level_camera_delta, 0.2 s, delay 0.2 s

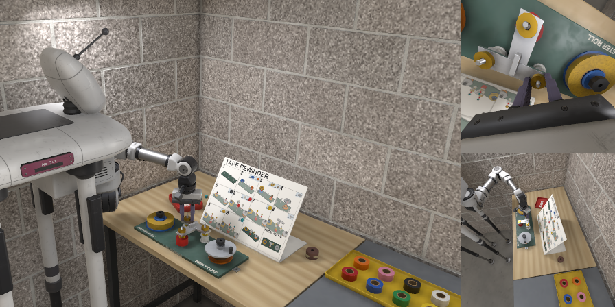R -143 915 1624, 1 100 -1, -100 1 8, 28. Base. Camera 996, 1 36 93, 100 -3 0

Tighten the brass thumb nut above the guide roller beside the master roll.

R499500502502608500472 B500500500
